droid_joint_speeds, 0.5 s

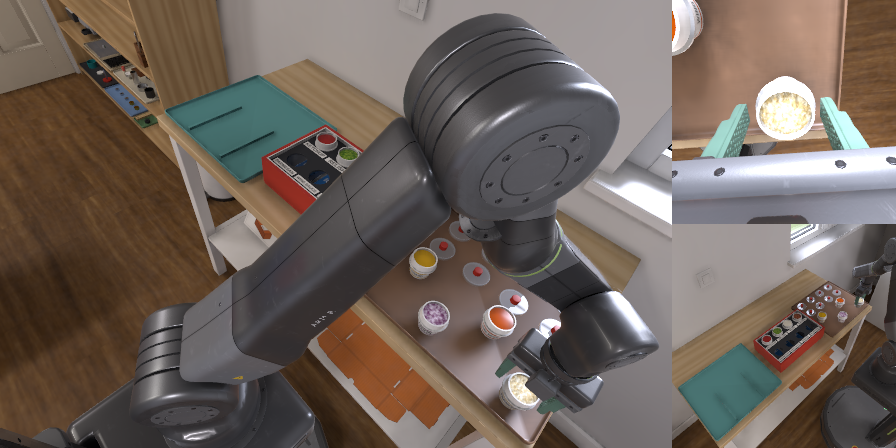R joints 33 45 86 0 49 -33, 447 -334 56, 0 0 -100, 0 -100 0, 68. Torso joints 492. Base. Camera 58 -218 689, 48 42 -77, 72 -69 7

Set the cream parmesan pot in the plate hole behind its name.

[0.01, 0.00, -0.01, 0.00, 0.01, -0.01, 0.61, 0.000, 0.000, 0.000, 0.000]
